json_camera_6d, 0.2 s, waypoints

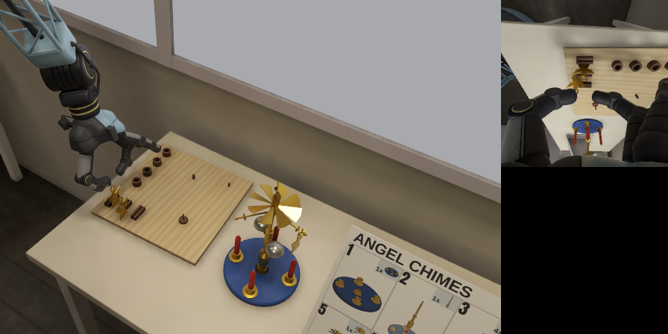R -319 27 1001, 14 80 59, 50 -57 65, 24, tips 0 -25 158, 30 125 157, 0 23 160, -30 124 157. Camera 852, 9 -71 -70
{"arm": {"position": [-0.319, 0.027, 1.001], "rotation": [-0.856, -0.203, 0.475, 0.498, -0.571, 0.652], "gripper": 0.024, "thumb": [0.000, -0.025, 0.158], "index": [0.030, 0.125, 0.157], "middle": [0.000, 0.023, 0.160], "ring": [-0.030, 0.124, 0.157]}}

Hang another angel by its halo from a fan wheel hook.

{"arm": {"position": [-0.326, 0.027, 1.008], "rotation": [-0.885, -0.172, 0.432, 0.442, -0.603, 0.664], "gripper": 0.024, "thumb": [0.000, -0.025, 0.158], "index": [0.030, 0.124, 0.156], "middle": [0.000, 0.023, 0.160], "ring": [-0.030, 0.124, 0.157]}}
